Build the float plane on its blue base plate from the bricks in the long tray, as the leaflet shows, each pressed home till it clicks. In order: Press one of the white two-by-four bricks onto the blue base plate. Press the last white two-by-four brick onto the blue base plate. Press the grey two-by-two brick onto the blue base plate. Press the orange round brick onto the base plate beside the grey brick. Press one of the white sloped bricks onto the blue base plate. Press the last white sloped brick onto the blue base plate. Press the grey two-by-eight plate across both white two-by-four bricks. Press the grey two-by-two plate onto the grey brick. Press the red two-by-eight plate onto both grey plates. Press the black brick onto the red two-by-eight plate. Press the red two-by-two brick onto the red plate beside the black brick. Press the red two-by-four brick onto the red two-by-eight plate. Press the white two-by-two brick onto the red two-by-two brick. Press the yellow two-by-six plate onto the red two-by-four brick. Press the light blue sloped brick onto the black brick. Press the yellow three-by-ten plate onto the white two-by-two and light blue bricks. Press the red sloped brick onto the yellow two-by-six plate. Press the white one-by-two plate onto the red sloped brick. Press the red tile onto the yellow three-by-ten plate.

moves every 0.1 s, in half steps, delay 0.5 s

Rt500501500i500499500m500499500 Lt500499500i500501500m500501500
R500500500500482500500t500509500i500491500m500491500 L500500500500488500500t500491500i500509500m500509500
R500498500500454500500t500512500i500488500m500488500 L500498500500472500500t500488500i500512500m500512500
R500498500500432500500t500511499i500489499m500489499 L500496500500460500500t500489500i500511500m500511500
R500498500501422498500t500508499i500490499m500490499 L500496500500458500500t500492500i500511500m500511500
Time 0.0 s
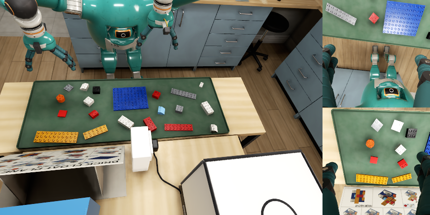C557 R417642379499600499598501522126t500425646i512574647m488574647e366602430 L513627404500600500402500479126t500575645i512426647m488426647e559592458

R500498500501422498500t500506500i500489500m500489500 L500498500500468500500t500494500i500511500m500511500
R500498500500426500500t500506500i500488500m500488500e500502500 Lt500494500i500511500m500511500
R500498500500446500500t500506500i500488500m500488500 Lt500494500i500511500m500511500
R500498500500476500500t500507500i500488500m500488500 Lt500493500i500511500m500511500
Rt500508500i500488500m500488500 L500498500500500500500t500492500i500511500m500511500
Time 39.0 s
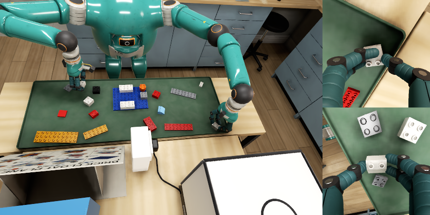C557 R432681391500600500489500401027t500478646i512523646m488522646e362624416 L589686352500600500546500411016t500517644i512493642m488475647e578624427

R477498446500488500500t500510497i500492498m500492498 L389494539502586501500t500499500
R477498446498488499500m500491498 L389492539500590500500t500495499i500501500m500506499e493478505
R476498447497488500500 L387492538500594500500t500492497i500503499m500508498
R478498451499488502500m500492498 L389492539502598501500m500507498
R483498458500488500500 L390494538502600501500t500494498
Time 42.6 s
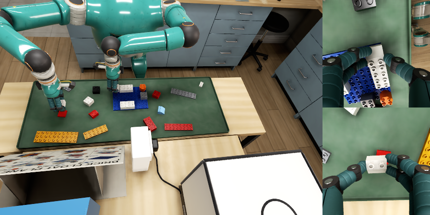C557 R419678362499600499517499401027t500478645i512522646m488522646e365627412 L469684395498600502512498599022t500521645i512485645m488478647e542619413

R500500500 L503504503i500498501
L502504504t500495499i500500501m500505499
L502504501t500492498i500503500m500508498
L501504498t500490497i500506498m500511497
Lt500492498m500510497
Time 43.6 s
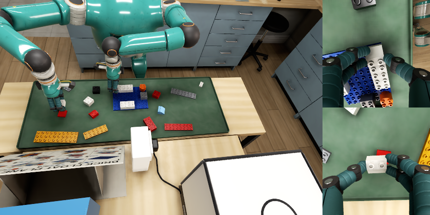C557 R419678362499600499517499401027t500478645i512522646m488522646e365627412 L470685395499600501512499599022t500520645i512485645m488478647e543620413

L501500498t500501500i500499500m500498500
Lt500502500i500497500m500497500
L500488497497500500500t500504500i500496500m500496500
L499468492494500501500t500507500i500491501m500495500
L496466476486500502500i500490501m500497500
L493486461476500501500t500503500i500492501
L493506464477500500500i500495501
L497518482i500497501
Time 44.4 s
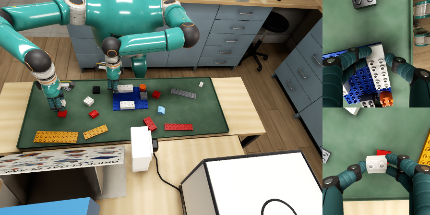C557 R419678362499600499517499401027t500478645i512522646m488522646e365627412 L470684395499600501512499599028t500524645i512483645m488475647e543619413

Rt500508498 L498526496e497506497
L500528500e500508497
L500528500t500502501e500508497
Le500508497
Ri500494498m500494498 L501516496t500503502
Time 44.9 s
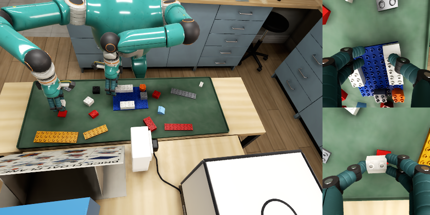C557 R419678362499600499517499401027t500478645i512522646m488522646e365627412 L469682387499599486512514598039t500529645i512473646m488472647e542617414

R500502497t500507498 L500500497t500504503
Rm500495499 L500496497t500504503
Lt500504502
Rt500508498m500494499 L502500501
hold
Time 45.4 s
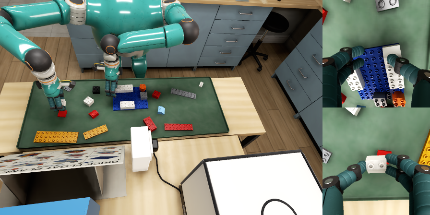C557 R419678362499600499517499401027t500478646i512522646m488522646e365627412 L469683388499599487512513598037t500527644i512473647m488472647e541617414

L500500500t500502500
L504492501500482500500
Rt500506498i500495499m500495498 L512478502502456501500
R507500501t500505498i500496499 L533474504503438500500t500500499
R519500502m500496499 L557484505503430500500t500498499
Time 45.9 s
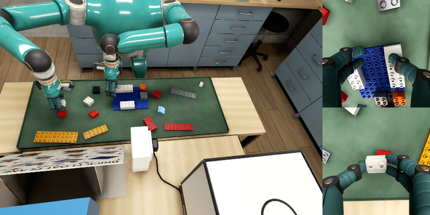C557 R419678362499600499517499401027t500478646i512522646m488522647e365626412 L469682387499599487512514598040t500530646i512473647m488472647e542616414

R532500505 L578496509503424503500
R541500507t500509497i500493498m500494498 L591498509503420503500e565482524
R548500508502502501500t500512497i500492498m500491498 L595500510504416501500e564480529
R554500510t500512496i500491497 L595498510503412503500
R562500509m500491497 L596500511503408503500
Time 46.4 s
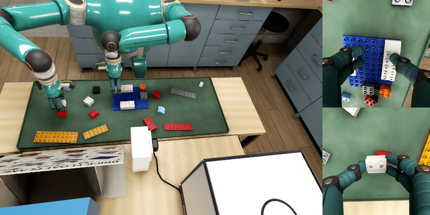C557 R421678362499600499517499401028t500477646i512522646m488522646e366627412 L476678388504599489472512595041t500531646i512473647m488472647e545613416

R571500511t500510497i500492498 L599500511503406503500
R575500512501500498500t500509497i500493498m500493498 L598500509500406503500e571492546
R577500513t500508497 L596500511500404503500e571494552
R577498513 L596500511500406503500e569498555
R577498513 L599502511500408503500e566502558
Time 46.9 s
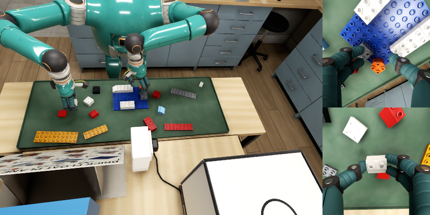C557 R434678365499600499516500401027t500478645i512522646m488522647e373627406 L501678391507600496412508547040t500530646i512473647m488472647e564609424

R572500512t500510497 L596502511497412503500e564506561
R567500510t500511497i500491498m500491498 L595502512497414503500e558508562
R559502509t500512496m500491497 L589502510499418502500
R552502509 L578502509499424502500
R543504507t500511497 L563502507497428500500
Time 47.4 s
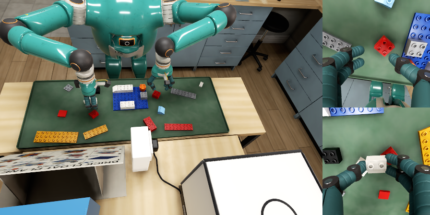C557 R455678368499600500516500401027t500478645i512522646m488522646e388627399 L527678394504600502408504462040t500530646i512473647m488472647e583609439

R537504504t500510497i500492498m500492498 L550500504497430500500
R526504503t500509497i500493498m500493498 L532500502498448499500
R512502502m500494498 L514500501
Rt500508498i500494498 L502500501500496500500
hold
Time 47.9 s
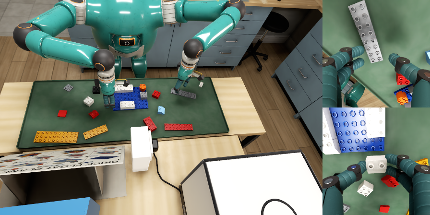C557 R470678370499600500516500401027t500478645i512522646m488522646e401627395 L550679397500600501458501409040t500530646i512473647m488472647e596612454

Lt500499500i500501500m500502500
R500510500e500500500 L499514502t500495500i500505500m500506500
R501526498e501504498 L498534506500502500500e500504497
R501534498 L498544506t500495500i500505500m500506500e500502497
R503530500 L497538503t500499500i500501500m500502500
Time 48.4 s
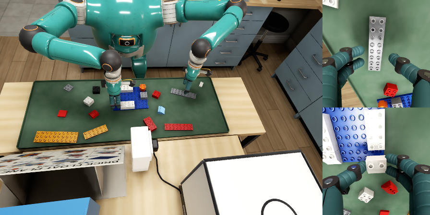C557 R474678371499600500516500401027t500478646i512522646m488522646e404627394 L554678397500600500480500402040t500530646i512473647m488472647e598612457

R502522501 L499528502t500490497i500507498m500508497
L500512500t500499500i500501500m500502500
R500502500 Lt500491497i500507498m500507498
L500500500t500502501i500499501m500497501
Lm500499501
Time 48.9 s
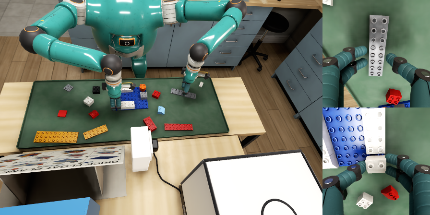C557 R474684371499600500516500401027t500478646i512522646m488522646e404629394 L553686398500600500479500402029t500524646i512478647m488479647e598613456

R502502501501500498500 Lt500495502i500502501m500503501
R504506501504500498500 L501500498t500492501i500504500m500504500
R506508499 Lt500496500i500505500m500505500
R505506497 Lt500496500i500505500m500505500
R503502500 L500502500i500504500m500501500
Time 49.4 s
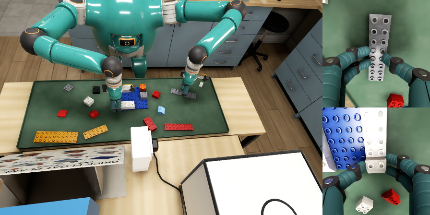C557 R474686371499600500516500401027t500478646i512522646m488522646e404629394 L553688398500600500479500402021t500520645i512481646m488482646e598614455

R502502504 L501504498t500494498i500504499m500505498
hold
R500504500 Lt500494497i500505498m500506498
Lt500495498
Lt500494498m500506499
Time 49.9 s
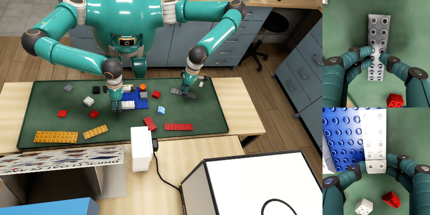C557 R475686371500600502516502401027t500478646i512522646m488522646e404630393 L553688398500600500479500402010t500513646i512486647m488486647e598614455

Rt500509497i500492498 Lt500493497i500505498m500507498
Lt500492497i500506498
Rt500508497i500493498m500493499
R501502498t500504499i500497499m500497499 Lt500490496i500507498m500509497
Rt500499500i500501500m500501500 Li500508498
R501500498t500498500i500502500m500502500 Lt500489495i500509497m500510496
Rt500497500i500503500m500503500 Lt500488494
R500490500t500496500i500504500m500504500 Lt500487494i500510496m500511496
R500474500t500493500i500506500m500506500 Lt500486494m500512496
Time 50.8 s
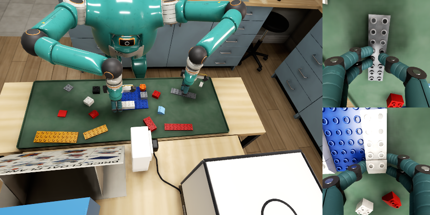C557 R475687371500600502516502401027t500478645i512522646m488523646e404630393 L553688398500600500479500402008t500512645i512487646m488487647e598614455

R500466490494500498500i500504500m500504500 Lt500485493i500511495m500512495
R501468480486500499500 Lm500513495
R500480472481500498500 Lt500484492i500512495m500514495
R499494466481500498500
R500508472486500499500 Lt500482491i500514494m500515494
R500518487
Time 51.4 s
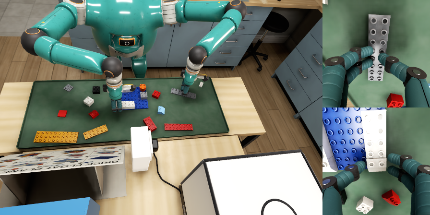C557 R475683371500600501516501401040t500471646i512528646m488528646e404628394 L553688398500600500479500402007t500512645i512487646m488487647e598614455

R500526497 Lt500481490m500516493
R500528500
R498530499
hold
R501518496
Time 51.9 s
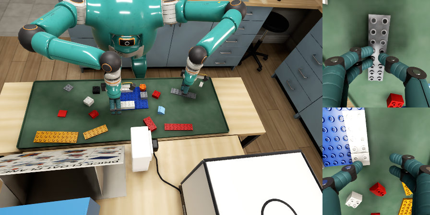C557 R475681363502599487516487402043t500469646i512529646m488530646e403627394 L553688398500600500479500402007t500512645i512487646m488487647e598614455

R501504496t500497502
R501498496
R501498498
Rt500498501
hold
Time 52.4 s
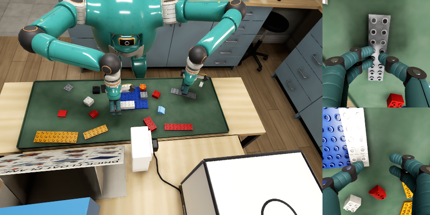C557 R475682364503599488516488402041t500471644i512529646m488530646e403628394 L553688398500600500479500402007t500512645i512487646m488487646e598614455

hold
R493492502500506500500 L497492497500508500500
R482476509503514500500 L490474497500520500500
R458474520504520501500t500500499 L465458492500532500500
R431486532504524501500t500501499e438484520 L433454487500540500500
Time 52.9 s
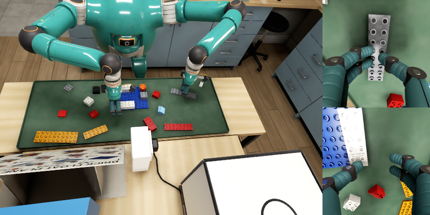C557 R475682363502599487516487402043t500469646i512529646m488530646e403628394 L553688398500600500479500402007t500512645i512487646m488487647e598614455

R409498540506526499500e415488529 L404462482501546498500
R400500545507528501500t500501500e406492537 L387472478498550499500
R397500548507528501500e405496544 L378484476500552500500
R396500550507528501500e406496553 L375492477500552500500
R396502550508530499500e407498561 L375498477499554502500
